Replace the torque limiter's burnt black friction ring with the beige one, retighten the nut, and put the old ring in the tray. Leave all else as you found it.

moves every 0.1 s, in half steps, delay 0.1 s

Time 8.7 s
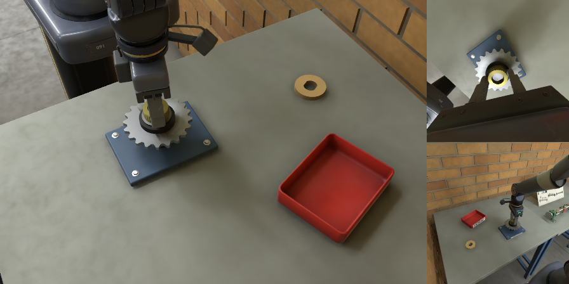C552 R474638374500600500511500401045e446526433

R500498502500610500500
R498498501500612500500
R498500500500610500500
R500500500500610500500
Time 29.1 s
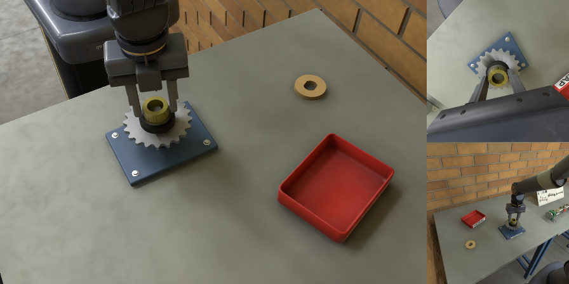C552 R474637374500600500600500509045e446526433

R500500502500610500500
R498498501500612502500
R498498501500612502500
R500500500500610500500
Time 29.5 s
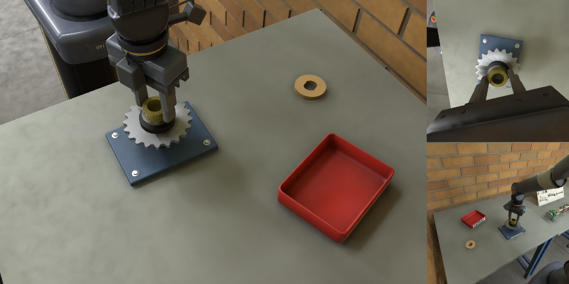C552 R474637374500600500574500433045e446526433

R500500500500610500500
R498500500500612502500
R498498501500610502500
R500498502500612500500
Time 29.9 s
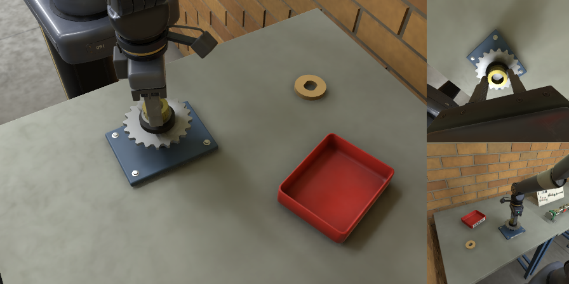C552 R474637374500600500500500400045e446526433

R500498502500612500500
R498500500500612500500
R498500500500612500500
R500500502500612500500
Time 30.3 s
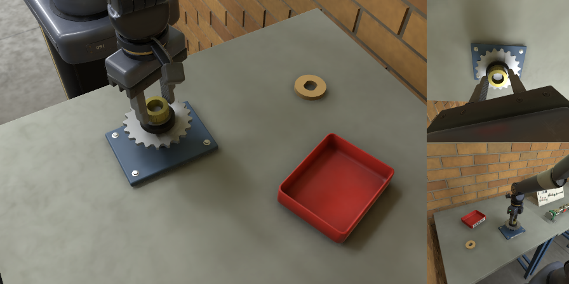C552 R474637374500600500426500433045e446526433

R500500502502608500500
R500498502501610502500
R498498500500612502500
R498498500498612500500
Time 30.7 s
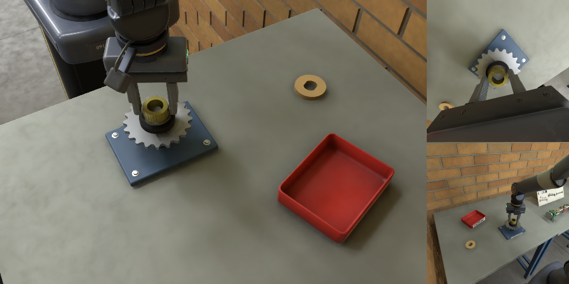C552 R474637374500600501401500510045e446526433

R498500501500612500500
R500500502500612500500
R500500500500608502500
R500498500500610502500
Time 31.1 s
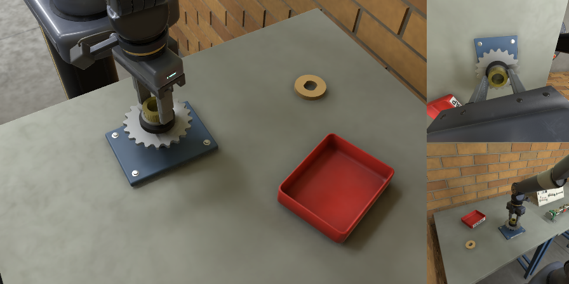C552 R474637374500600500441500581045e446526433

R500498500500610500500
R498498501500612500500
R498500501500604500500
R498500501500566500500
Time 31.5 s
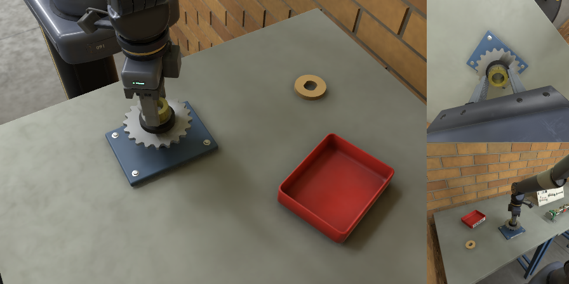C552 R474637374500600500520500598045e446526433

hold
hold
R500500500500500500460
R500500500500500500460
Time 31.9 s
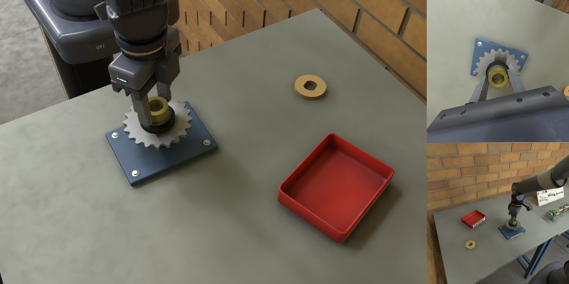C552 R474637374500600500547500588045e446526433

R500498500500500500460
R498498500500500500490
R498498500500492500490
R498498500500454500490
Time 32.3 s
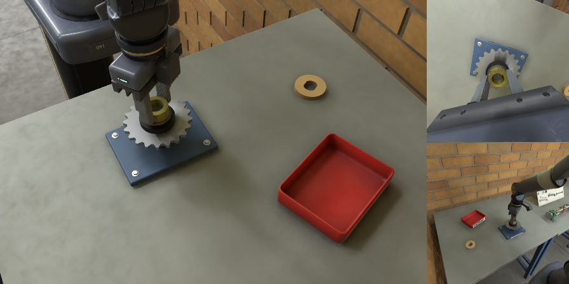C552 R474637374500600500548499588039e446526433

R498498500498412500500
R498498500498394500500
R498498500500388500500
R498498500500388498500
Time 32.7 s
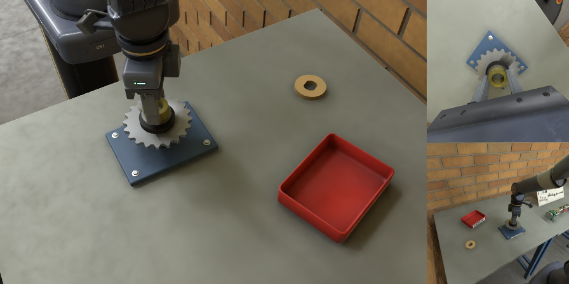C552 R474637374500600500495500600039e446526433

R498498500500390498500
R498498500500390498500
R498498500500390498500
R498498500499388498500
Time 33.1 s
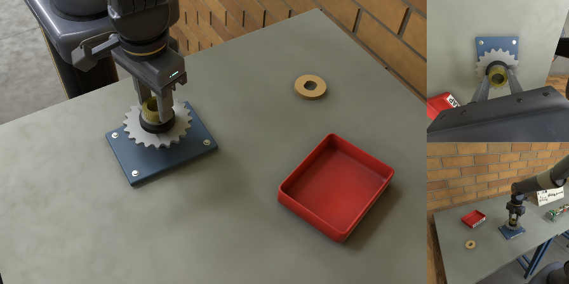C552 R474637374500600500422500563039e446526433

R498498500499390498500
R498498500499390498500
R498498500500388498500
R498498500500388498500
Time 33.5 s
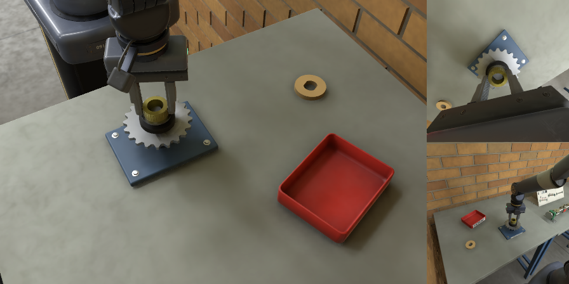C552 R474637374500600500401500485039e446526433

R500498500500390498500
R500498500500388498500
R500498500501388496500
R498498500501388496500
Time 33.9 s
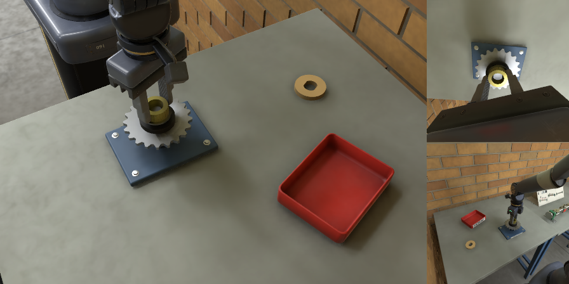C552 R474637374499600500445499416039e446526433

R498498500500388498500
R498498500500388498500
R500498500500390498500
R500498500500390500500
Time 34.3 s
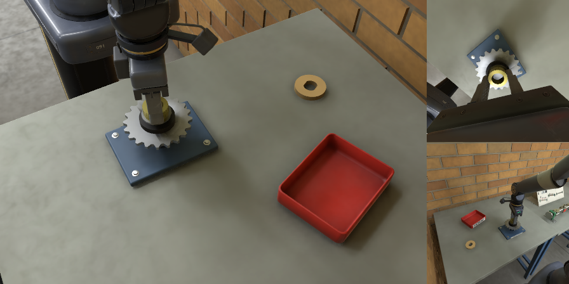C552 R474637374500600500526500403039e446526433

R500498500500390500500
R498498500500390498500
R498498500500388498500
R498498500500390500500
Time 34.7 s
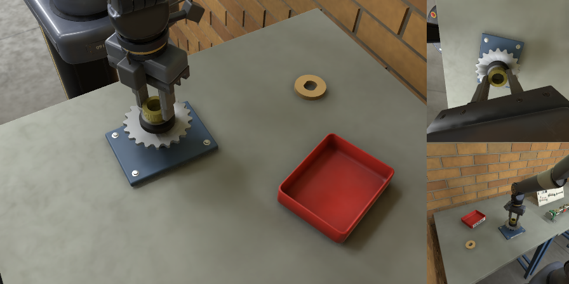C552 R474637374500600500589500454039e446526433

R500498502500396500500
R500494502500434500500
R498490501
hold
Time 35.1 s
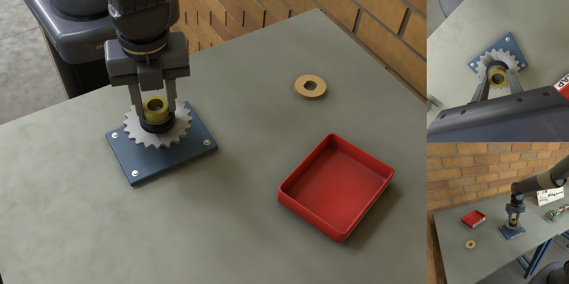C552 R474636374499600500598500521039e446526433

hold
R500498500
hold
R501496502500502498500
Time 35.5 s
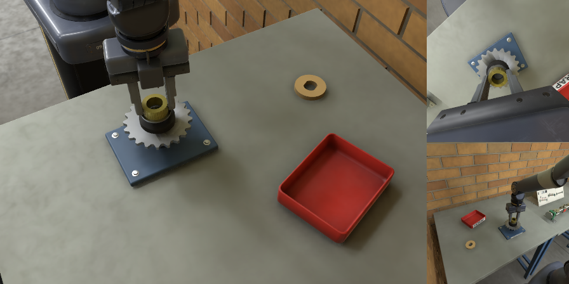C552 R474636374500600500597500523039e446525434

R518482510500516500500
R538470521500530500500
R565478536500538500500
R585494547500540500500
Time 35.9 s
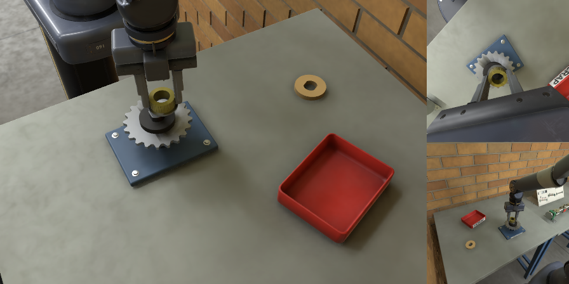C552 R478632376500600500599500511039e446525436

R595506551500538500500
R595514551500538500500
R582536544500540500500
R564562534500538500500
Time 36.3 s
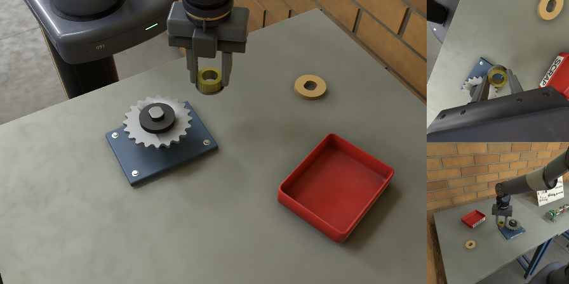C552 R498633387499600500598501482039e454525439

R538584521500538498500
R514590510500538498500
R500572502500530500500
R496546499500522500515
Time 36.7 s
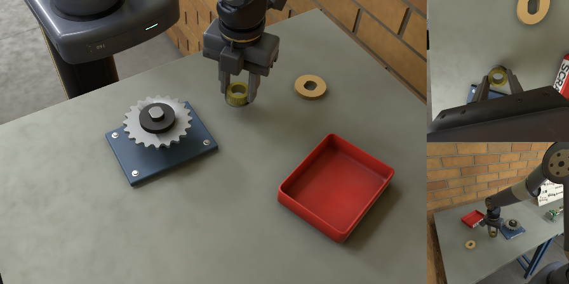C552 R508650392500600500589500454039e465532434

R496520501498512500513
R498504501
hold
hold
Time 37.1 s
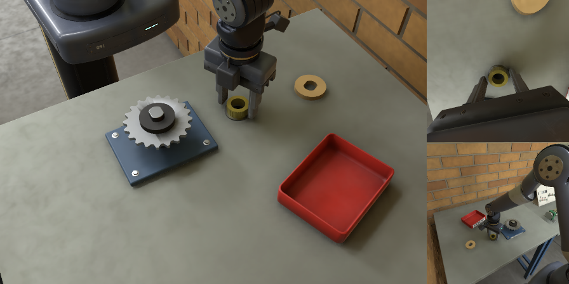C552 R508656392500600500584500445052e468535431

R498500500
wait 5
R496498501
hold
hold
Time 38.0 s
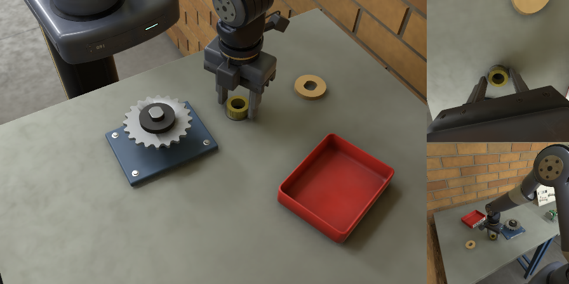C552 R508656392500600500584500445052e468535431

hold
R498472500500512500524
R498442500500526500500
R496422499500534498500
R491418496500536500500
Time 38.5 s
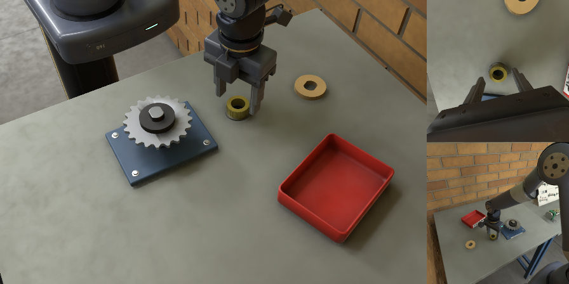C552 R508650392500600500578500438067e465532434

R474426488500536500500
R458436478500536500500
R439458469502536500500
R429480463502536500500
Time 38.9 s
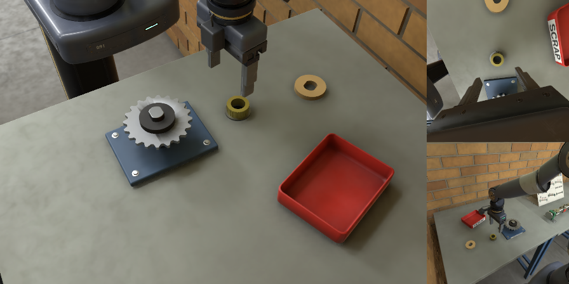C552 R502634389500600500559499419076e456526439

R423494461500536500500
R423500461500534502500
R421502461500536502500
R426506464500536500500
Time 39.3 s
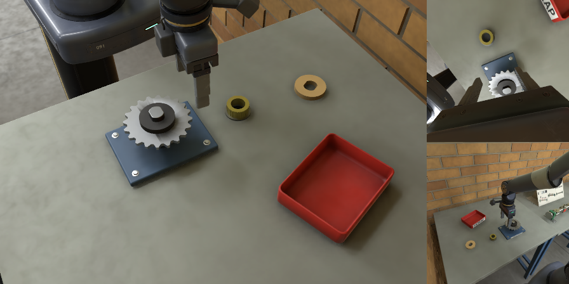C552 R487632381500600500535500406076e449525438

R445520473498534500500
R463538483500534502500
R483544492500528502500
R494542499500520502500
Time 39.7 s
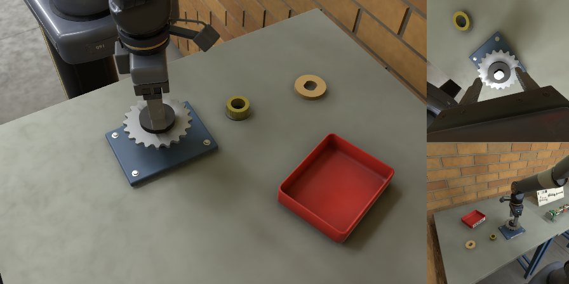C552 R475637374500600500509500400076e446526433

R500524502500510500500
hold
hold
R498498500498500500460
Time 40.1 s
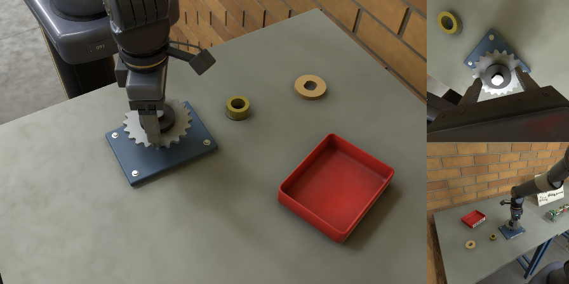C552 R474642374500600500499500400076e447527430

R498498500500500500460
R500500502500500500460
R500500502
hold
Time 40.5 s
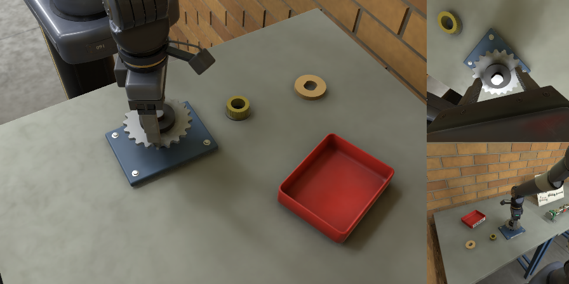C552 R474642374500600500499500400076e447527430

hold
R498498500500500500460
R500498500500500500460
R500500500500500500490
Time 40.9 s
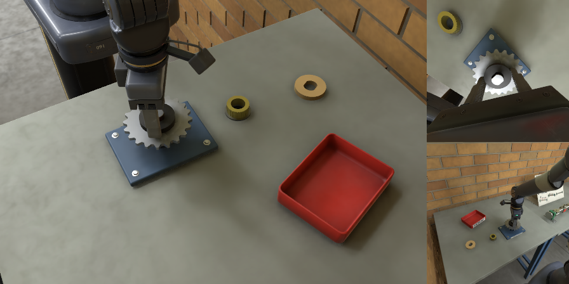C552 R474642374500600500499500400058e447527430

R500500502500500500490
R498498501500500500490
hold
hold
R500500500
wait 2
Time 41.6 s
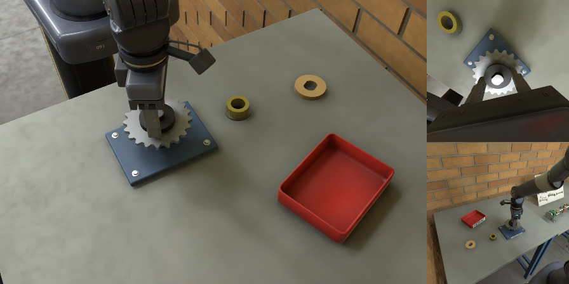C552 R474642374500600500499500400057e447527430

hold
R498480501
R500460500
R504450499500506500500
R516456494500514500500
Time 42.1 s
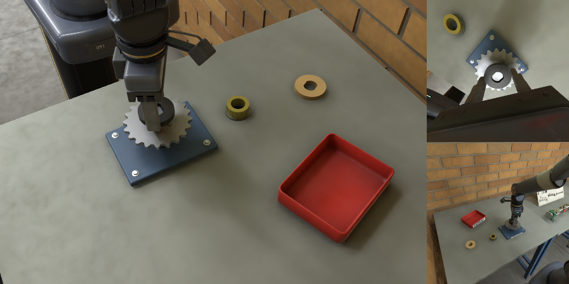C552 R474637374500600500499500400057e446526433

R545476484500520500500
R576498473500524500500
R592512466500528500500
R597516465500528500500
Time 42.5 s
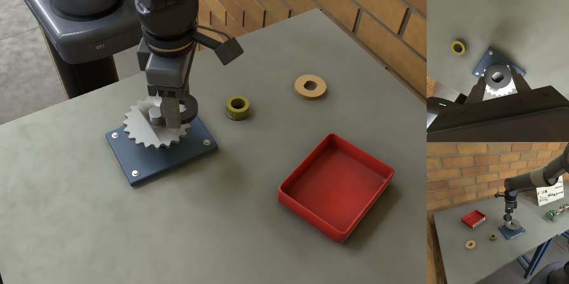C552 R486633370500600500483500402057e450527432

R594516467500528500500
R594516467500528500500
R594516467499528498500
R594516467499526498500
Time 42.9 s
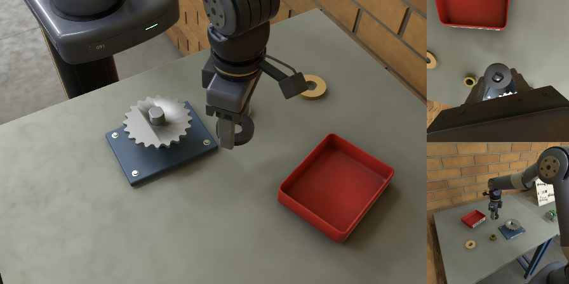C552 R507637362499600501462500408057e462537423

R592516466498526500500
R592516466500528500500
R592516466500528498500
R590516468499528498500
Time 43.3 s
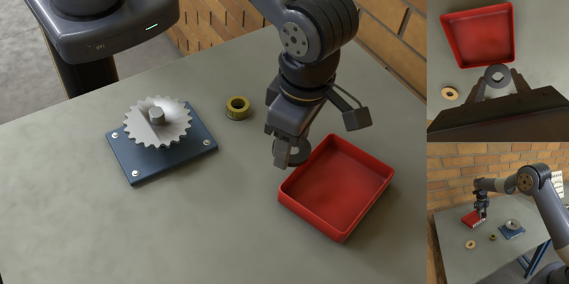C552 R528640355499600501443500418057e475550415

R576512473498526500500
R556508480498524500500
R529504490499516498500
hold
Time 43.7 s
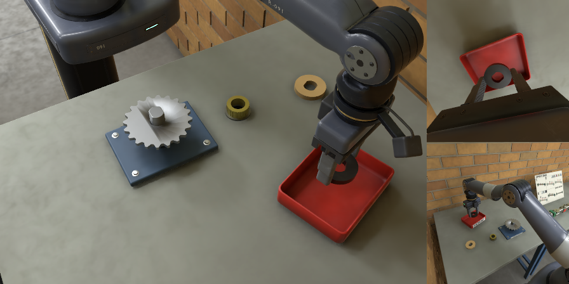C552 R544643350500600500429500430057e486567410

R498496500500500500500
hold
hold
R495518497
